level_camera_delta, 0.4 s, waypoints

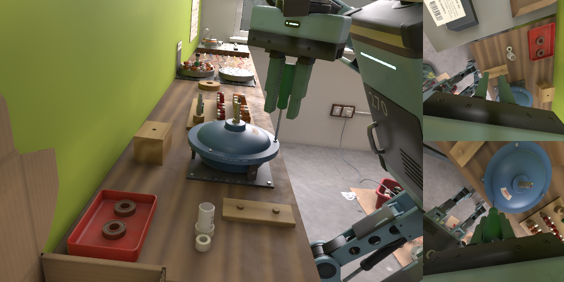R 187 178 715, 0 100 -1, -88 1 48, 27. L 109 129 416, -1 100 1, -84 -1 55, 22. Base. Camera 387, 4 42 91, 100 -9 0

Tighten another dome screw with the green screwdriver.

R500504499501607499473 L500500500
